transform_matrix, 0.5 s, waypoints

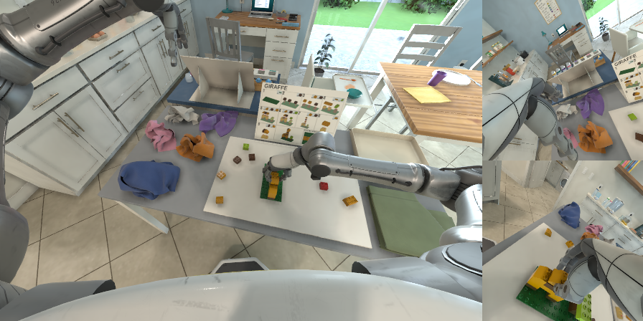R 475 -169 117, 0 0 -100, 26 97 0, 26, tips 15 30 133, 26 72 135, 7 72 135, -11 47 60. L 688 140 515, 0 0 -100, -100 0 0, 104, tips 9 10 133, 25 -112 135, 6 -113 135, -11 -113 131. Base. Camera 130 -5 724, 59 -4 -81, -6 -100 0
right matrix: -0.966 0.258 -0.001 0.475 0.258 0.966 0.002 -0.169 0.002 0.001 -1.000 0.117; gripper: 0.026; thumb: 0.015 0.030 0.133; index: 0.026 0.072 0.135; middle: 0.007 0.072 0.135; ring: -0.011 0.047 0.060
left matrix: 0.000 -1.000 -0.002 0.688 -1.000 0.000 0.002 0.140 -0.002 0.002 -1.000 0.515; gripper: 0.104; thumb: 0.009 0.010 0.133; index: 0.025 -0.112 0.135; middle: 0.006 -0.113 0.135; ring: -0.011 -0.113 0.131
base: 0.000 0.000 0.000

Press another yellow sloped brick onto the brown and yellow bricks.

right matrix: -0.964 0.266 0.000 0.475 0.266 0.964 0.001 -0.168 0.001 0.001 -1.000 0.108; gripper: 0.011; thumb: 0.016 0.056 0.124; index: 0.024 0.058 0.131; middle: 0.006 0.058 0.130; ring: -0.011 0.046 0.060
left matrix: 0.001 -1.000 -0.002 0.688 -1.000 -0.001 0.002 0.141 -0.002 0.002 -1.000 0.515
base: 0.000 0.000 0.001
